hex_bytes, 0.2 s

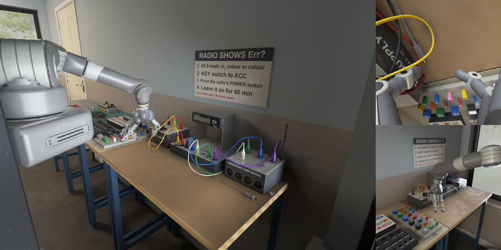R -241 403 1091, -3 98 21, -94 4 -34, 64, tips 0 -45 170, 30 123 158, 0 43 172, -30 125 157. Base. Camera 1323, 0 29 96, 100 -1 0

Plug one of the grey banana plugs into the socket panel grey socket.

7A579484889B679AEA942800800800800800800800800800800800800800800800
